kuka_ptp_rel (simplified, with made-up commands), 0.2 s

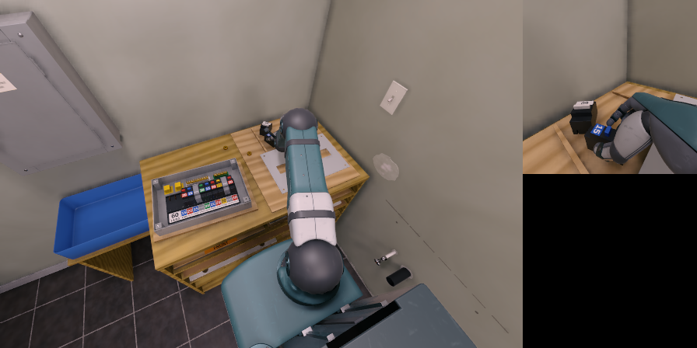R joints 23 71 78 -25 58, 751 -256 63, 64 28 -71, 41 -91 0, 22, tips 15 21 124, 15 73 125, 7 44 74. Torso joints 748. Base. Head -24 54. Camera 7 143 870, 54 -24 -81, -41 -91 0

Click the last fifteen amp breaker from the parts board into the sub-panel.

GRIP(14.6)
SET_thumb({thumb_x -0.2, thumb_y 4.9, thumb_z 0.0})
SET_index({index_x -0.8, index_y -5.0, index_z -0.6})
